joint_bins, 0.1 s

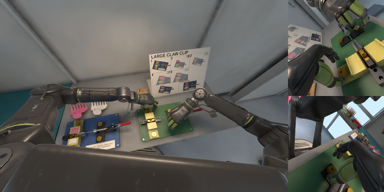R joints 40 51 -63 106 107 -81 -89, 286 -154 45, -13 15 -98, -64 74 20, 53, tips 15 8 125, 23 76 125, 7 77 125, -10 41 66, -21 39 59. L joints 61 39 -94 110 58 -31 4, 382 -8 44, 5 -18 -98, -28 94 -19, 51, tips 15 -11 125, 24 -77 125, 6 -77 125, -10 -40 66, -21 -40 59. Torso joints 455. Base. Head 5 56. Camera 94 6 611, 55 5 -83, 9 -100 0

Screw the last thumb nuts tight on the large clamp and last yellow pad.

132 129 124 130 124 130 131 121 128 137 127 128 128 128 128 128 127 128 128 127 128 128 128 130 127 127 129 128 121 130 124 128 122 128 128 127 128 128 127 128 128 128 128 128 128 128 128 128 128 128 128 128
